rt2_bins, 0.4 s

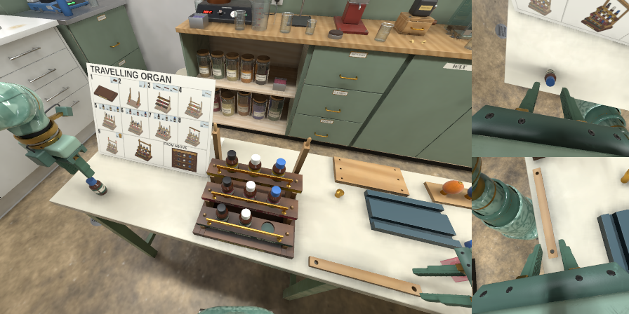R 219 -390 57, 11 46 -88, 97 -24 0, 33. L 467 418 110, 0 0 -100, -23 -97 0, 41. Base. Head 0 50. Camera 172 0 519, 64 0 -77, 0 -100 0

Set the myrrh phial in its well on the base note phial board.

0 128 128 128 128 128 128 178 128 129 111 128 128 128 159 128 128 128 128 128
